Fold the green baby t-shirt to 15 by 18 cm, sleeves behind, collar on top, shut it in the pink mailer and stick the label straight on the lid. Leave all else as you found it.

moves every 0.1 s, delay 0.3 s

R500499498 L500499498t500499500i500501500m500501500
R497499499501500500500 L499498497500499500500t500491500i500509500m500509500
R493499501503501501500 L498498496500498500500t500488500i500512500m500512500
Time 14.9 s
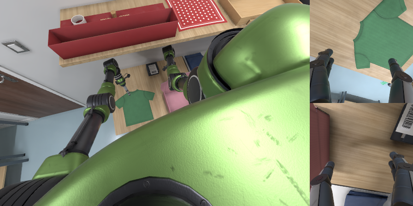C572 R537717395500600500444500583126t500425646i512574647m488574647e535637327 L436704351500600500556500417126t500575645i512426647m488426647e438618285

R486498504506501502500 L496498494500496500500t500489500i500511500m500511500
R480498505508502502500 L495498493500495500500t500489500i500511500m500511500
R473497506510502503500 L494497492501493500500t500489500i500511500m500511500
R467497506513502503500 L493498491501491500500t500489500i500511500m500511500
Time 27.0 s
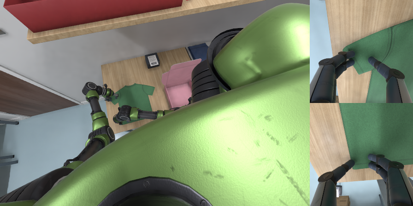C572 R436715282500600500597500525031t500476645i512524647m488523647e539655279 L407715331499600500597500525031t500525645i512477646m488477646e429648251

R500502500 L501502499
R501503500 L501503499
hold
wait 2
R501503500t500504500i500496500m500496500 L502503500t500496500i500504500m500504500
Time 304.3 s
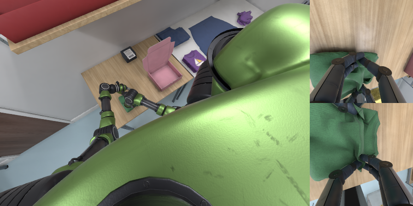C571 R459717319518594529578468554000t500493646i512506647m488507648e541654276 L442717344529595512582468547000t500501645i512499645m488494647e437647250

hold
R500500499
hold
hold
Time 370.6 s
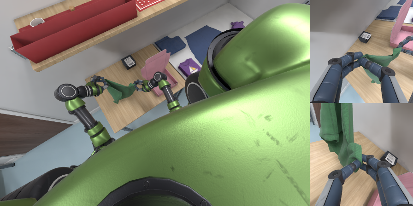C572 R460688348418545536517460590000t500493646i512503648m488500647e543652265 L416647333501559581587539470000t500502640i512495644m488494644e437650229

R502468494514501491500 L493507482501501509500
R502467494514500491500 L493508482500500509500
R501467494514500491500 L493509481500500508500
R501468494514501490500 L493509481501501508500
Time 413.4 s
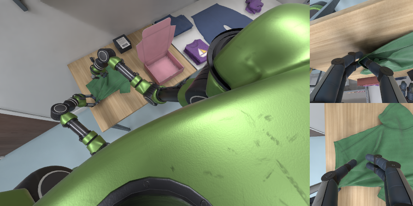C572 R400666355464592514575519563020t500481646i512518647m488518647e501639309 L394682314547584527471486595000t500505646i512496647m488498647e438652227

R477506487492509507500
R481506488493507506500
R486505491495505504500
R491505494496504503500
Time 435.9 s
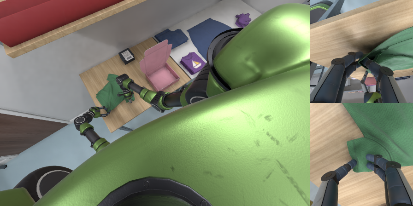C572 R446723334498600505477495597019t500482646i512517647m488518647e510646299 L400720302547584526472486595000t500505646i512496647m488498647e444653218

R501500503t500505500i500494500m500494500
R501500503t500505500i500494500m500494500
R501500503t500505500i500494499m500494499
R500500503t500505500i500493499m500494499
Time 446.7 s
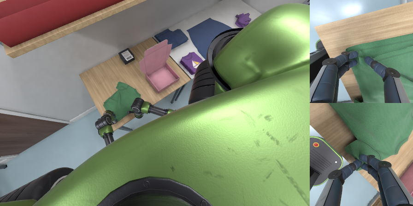C572 R466720305486591540496459591000t500493646i512504647m488504647e555652272 L414723287500600501470499595015t500516645i512484646m488484646e459651195

L500501502t500496500i500504500m500505500
L500500502t500496500i500504500m500505500
L500500502t500496500i500504500m500505500
Lt500496500i500504500m500506499
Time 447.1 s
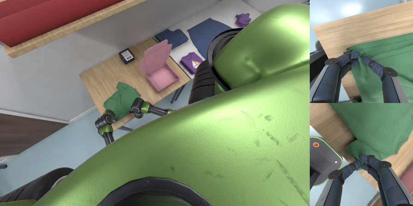C572 R466720305486591540496459591000t500493646i512504647m488504647e555652272 L414723288500600501470500595005t500511645i512488646m488489647e458651196

Lt500496500i500504500m500506499
Lt500495500i500505500m500506499
Lt500499500i500506500m500507500
Lt500500499i500507499m500502499
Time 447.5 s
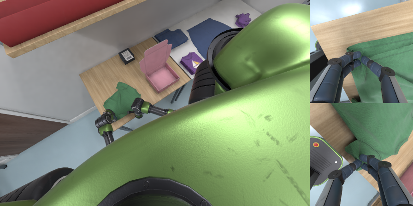C572 R466720305486591540496459591000t500493646i512504647m488504647e555652272 L413723289500600500470500595000t500508646i512492647m488493647e458651197

Lt500496499i500503499m500504498
Lt500486494i500509495m500511494
Lt500478488i500516491m500518491
Lt500472483i500521488m500523487
L500501499t500473484m500523488
Li500519490
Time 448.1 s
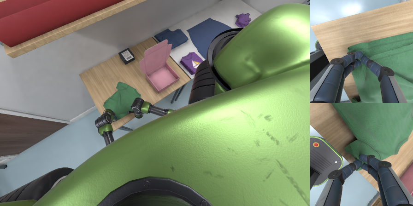C572 R466720305486591540496459591000t500493646i512504647m488504647e555652272 L413723289500600500470500595000t500507646i512495647m488494648e458651197

Lt500474484
L501501498t500483489i500511493m500514492
L501501497t500502497i500495499m500497498
L502500495t500516500i500486500m500483500
L502498494t500519501i500480501m500481500
L503497493t500520502m500483501
L503496492t500514500m500493500
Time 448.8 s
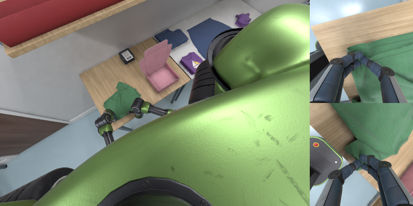C572 R466720305486591540496459591000t500493646i512504647m488504647e555652272 L413723289500600500470500595000t500507644i512495645m488494646e458651197

L503495492t500505500i500497500
L502493493
L502492494t500492499i500505499m500505499
L502491494t500484496i500510497m500510497
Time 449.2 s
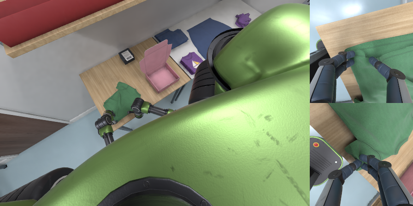C572 R466720305486591540496459591000t500493646i512504647m488504647e555652272 L414723287500600500470500595032t500526645i512477646m488476647e459651195

L502492495t500479493i500515495m500515495
L502492496t500503501i500496501m500496501
L502493497t500510504i500491503
L501495498
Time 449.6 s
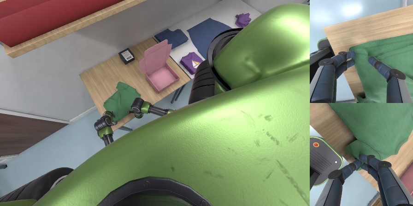C572 R466720305486591540496459591000t500493646i512504647m488504647e555652272 L415720285500600500470500595030t500525645i512478646m488478646e460650192

hold
hold
Lt500501500
L501499500
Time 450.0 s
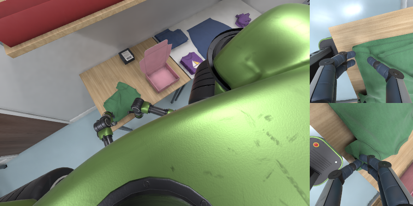C572 R466720305486591540496459591000t500493646i512504647m488504647e555652272 L415718283500600500470500595029t500523645i512477646m488478646e461650191

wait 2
L501500498
L502501496500499500500
L504503494500498500500
L505505494501497501500
L505507494501497501500
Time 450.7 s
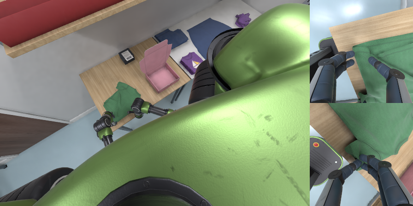C572 R466720305486591540496459591000t500493646i512504647m488504647e555652272 L415717283500600500470500595032t500525646i512476646m488477646e461650191

L504509496501497501500
L502510498501498500500
L501510499
L500508499
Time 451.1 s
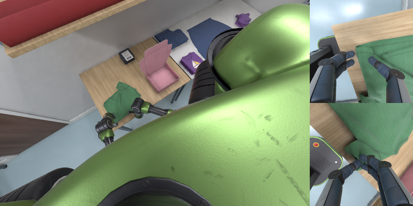C572 R466720305486591540496459591000t500493646i512504647m488504647e555652272 L417719281500600501467499594032t500525646i512476646m488477646e462649189

L500506500
L500503500
hold
hold
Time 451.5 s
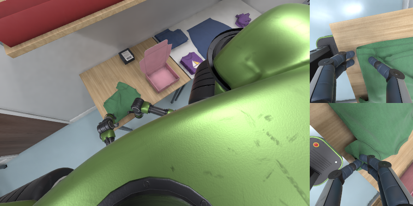C572 R466720305486591540496459591000t500493646i512504647m488504647e555652272 L417723281500600501465499594032t500525646i512476646m488477646e462649188

L500501501t500497500i500503500m500503500
L500500502t500495500i500505500m500504500
L499500503t500495500m500504500
L499500503t500495500i500505500m500504500
L499500503t500495500i500505500m500504500
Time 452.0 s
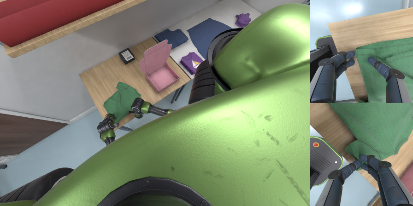C572 R466720305486591540496459591000t500493646i512504647m488504647e555652272 L417724281499600502466498594029t500524645i512477647m488478646e462649189

L499500503t500495500i500505500m500504500
L499500503t500495500i500505500m500504500
L499500503t500495500i500505500m500504500
L499500503t500495500i500505500m500504500
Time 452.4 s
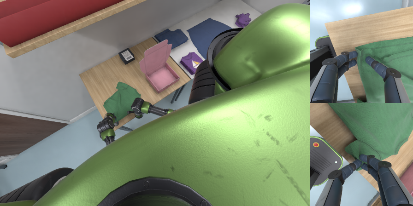C572 R466720305486591540496459591000t500493646i512504647m488504647e555652272 L417724283500600502466498594017t500517645i512483647m488483646e461649190

L499500503t500495500i500505500m500504500
L499500504t500495500i500505500m500504500
L499500503t500495500i500505500m500504500
Lt500495500i500505500m500505500
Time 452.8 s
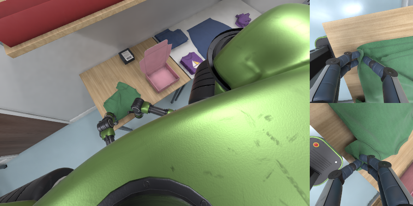C572 R466720305486591540496459591000t500493646i512504647m488504647e555652272 L416724284500600502466498594008t500512645i512488647m488487646e460650191

Lt500495500i500506500m500505500
Lt500495500i500507499m500505500
L500501500t500499499m500506499
Li500504498m500507499
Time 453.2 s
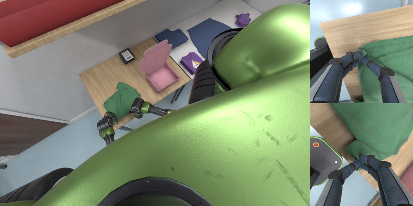C572 R466720305486591540496459591000t500493646i512504647m488504647e555652272 L416723285499600502466498594000t500507646i512492648m488491647e460650192

Lm500508499
Lt500492497i500508497m500505497
Lt500482492i500515493m500512493
Lt500474486i500521489m500518489
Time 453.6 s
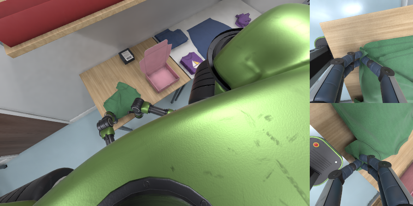C572 R466720305486591540496459591000t500493646i512504647m488504647e554652272 L415723285499600502466498594000t500508646i512494648m488493648e460650192

L501501499t500473484i500523488m500520489
hold
Lm500520489
R500498500 L501500499
R499495501500499500500 L500499500
R498492503 L500497500499500499500
R497489505500499499500 L499495501498500499500
R496487507499498499500 L499494502498500499500
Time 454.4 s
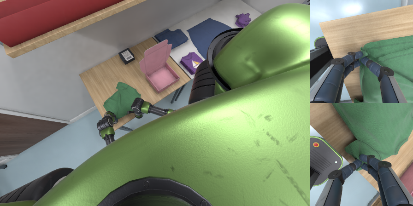C572 R466720305486591540496459591000t500493646i512504647m488504647e555652272 L416723285499600502466498594000t500506646i512495647m488494647e460650192

R494485509 L498493503498501499500
R493484510500498499500 L498492503497501498500
R492485511500498498500 L497492504497501498500
R492486513500498498500 L497492504497501498500
